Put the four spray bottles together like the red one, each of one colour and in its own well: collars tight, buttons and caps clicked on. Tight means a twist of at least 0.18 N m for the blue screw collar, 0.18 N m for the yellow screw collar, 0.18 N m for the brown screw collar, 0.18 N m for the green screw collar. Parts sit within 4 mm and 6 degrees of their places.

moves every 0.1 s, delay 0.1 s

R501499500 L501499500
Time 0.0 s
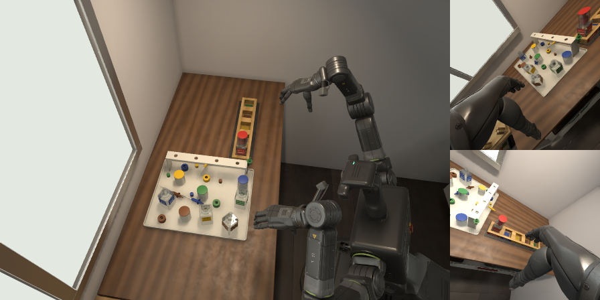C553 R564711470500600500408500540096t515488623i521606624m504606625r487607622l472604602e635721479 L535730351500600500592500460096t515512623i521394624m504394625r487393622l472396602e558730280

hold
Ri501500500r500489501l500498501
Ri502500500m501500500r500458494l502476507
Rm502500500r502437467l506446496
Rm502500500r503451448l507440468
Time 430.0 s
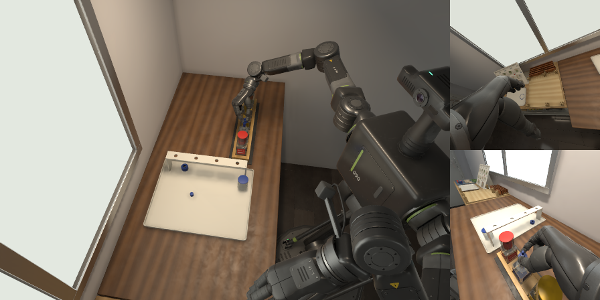C553 R515750486519582447409495459000t515536625i516557626m507545563r489542556l478542551e595683510 L520650285500600500596500529096t515512623i521394624m504394625r487393622l472396602e586657257

R500512499
R500511499
R500509499
R501506499
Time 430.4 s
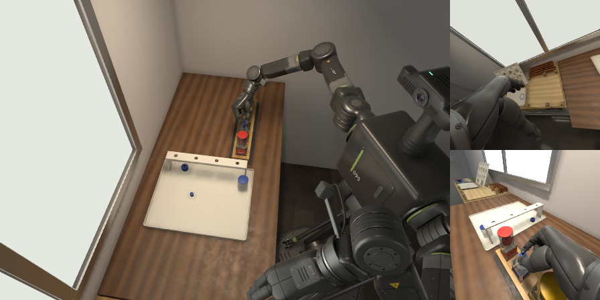C553 R515756486519582447409495459000t515536625i516557626m507545563r489542556l478542551e593684509 L520650285500600500596500529096t515512623i521394624m504394625r487393622l472396602e586658257

R500504499
hold
hold
hold
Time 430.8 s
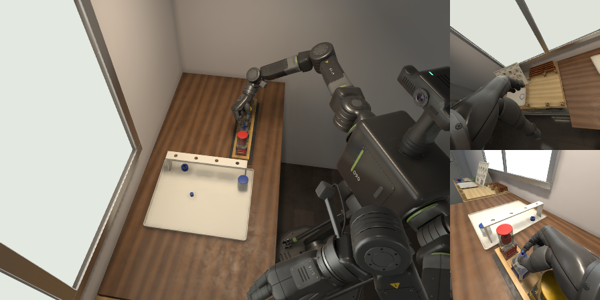C553 R514757486519582447409494459000t516536625i516557626m507545563r489542556l478542551e592684509 L520650284500600500596500529096t515512623i521394624m504394625r487393622l472396602e586657257

Rt501512496i503485494
R501500499500499501500t500504499i501495499
Rt500499500i500501500
R501500499500500500500i499501500
R501500499501501499500t499498500i499502500
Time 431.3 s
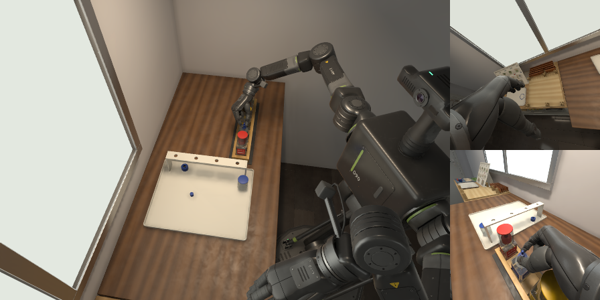C553 R515757486519582447409494458002t517535625i516559626m507545563r489542556l478542551e592684509 L520650285500600500596500529096t515512623i521394624m504394625r487393622l472396602e586657257

Rt499497500
Rt499493500i499505499m500500502r500499501l500499501
R500499499t499497500i500503499r500498502
R500493499t498493500i499508499m500501504r501497503l500500503
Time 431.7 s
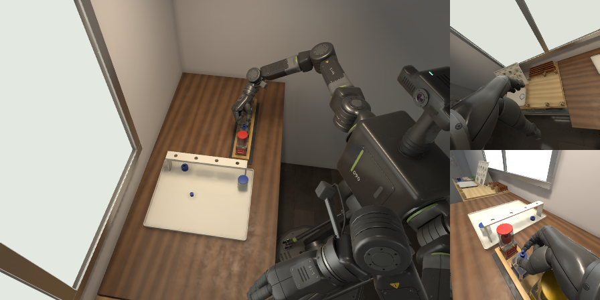C553 R515757486519583447409495459009t516530625i515562625m507545564r490541557l478541552e593684509 L520650285500600500596500529096t515512623i521394624m504394625r487393622l472396602e586657257

R499484497500501500500t499490500i499510500m500499506r500499505l501499504
R497470494500502500500t500488500i500512500m500499504r500500504l501499503
R493461489500504500500m499498505r500500503l501498504
R485462482501509500500i500504500m499499505r500500502l501499504
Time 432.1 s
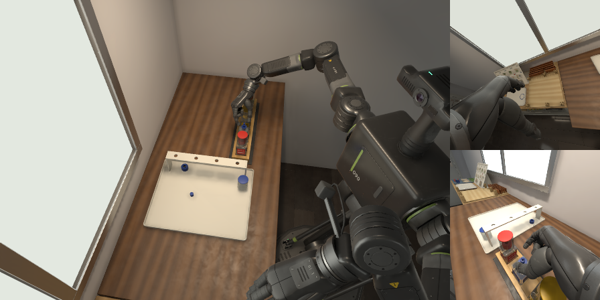C553 R513747484517583447408495462025t515519625i515575625m507544570r490540562l478540556e597682510 L520650285500600500596500529096t515512623i521394624m504394625r487393622l472396602e586658257

R477472475502513499500r500500502l501499503
R468489471502515499500r500500502l500500502
R460504469502516499500r500500502
R456516472502516499500
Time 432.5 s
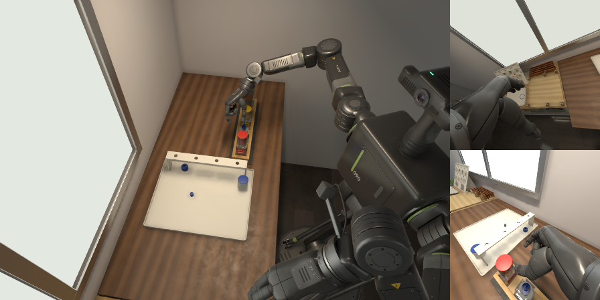C553 R500741473508584446402497481027t515517625i515576625m506543574r490540565l479539559e593679509 L521650284500600500596500529096t515512623i521394624m504394625r487393622l472396602e586657257

R455521476502515500500
R454524480502514500500
R454524483502514500500
R454526484502513499500
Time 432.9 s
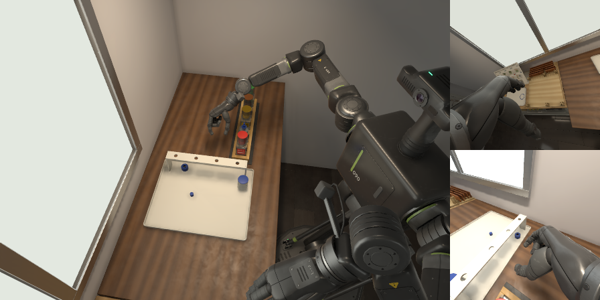C553 R481751464498585448400498501027t515517625i515576625m506543574r490540565l479539560e576682506 L520650285500600500596500529096t515512623i521394624m504394625r487393622l472396602e586657257

R454526487502512499500
R454528489502511499500
R456527491502511500500e456514477
R462529493501509500500
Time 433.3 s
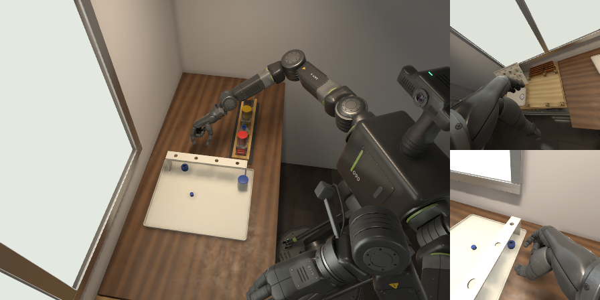C553 R462763459492586450401500517027t515517625i515576625m506543574r490540565l479539560e558688498 L520650285500600500596500529096t515512623i521394624m504394625r487393622l472396602e586657257

R470525496501507500500
R482522499
R490513501502503500500
R497506502
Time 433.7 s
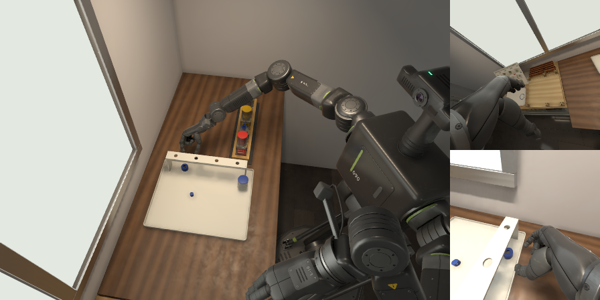C553 R452772458489586451403501523027t515517625i515576625m506543574r490540565l479539560e549693492 L520650284501600500596500529096t515512623i521394624m504394625r487393622l472396602e586657257

hold
R501499500
hold
R501499499
R500501497
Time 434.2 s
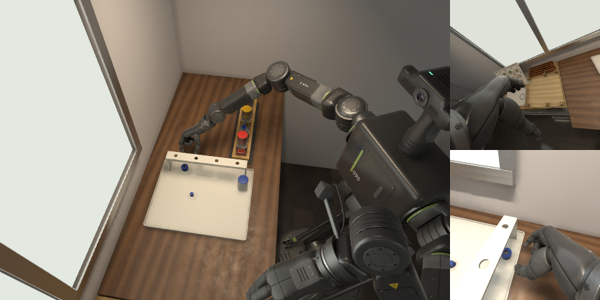C553 R452772458488587452403500524027t515517625i515576625m506543574r490540565l479539560e548693491 L520650284501600500596500529096t515512623i521394624m504394625r487393622l472396602e586657257

R499504494
R497509489
R495513486
R493516482
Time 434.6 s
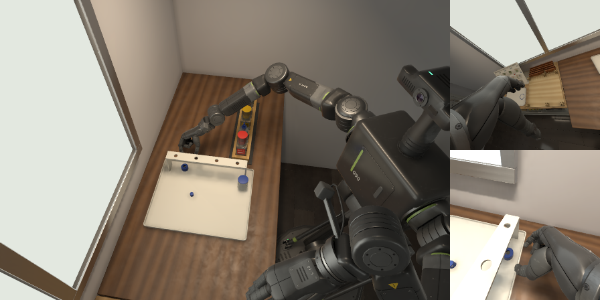C553 R451775455488587452403500524027t515517625i515576625m506543574r490540565l479539560e545695488 L520650285501600500596500529096t515512623i521394624m504394625r487393622l472396602e586657257

R493516483
R494515483
R495512486500500501500t500503500i500497500
R497508490t500506500i500495500
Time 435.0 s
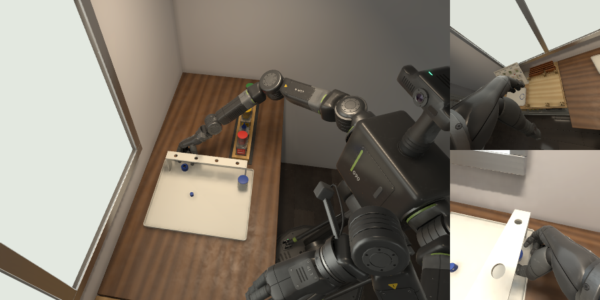C553 R448782448489587452403500524027t515517625i515576625m506543574r490540565l479539560e541700482 L520650284501600500596500529096t515512623i521394624m504394625r487393622l472396602e586657257

R498504495
R500501498t500505500i500495500
R501499499500499501500t500505500i500495500
R501498499500499500500i500495500
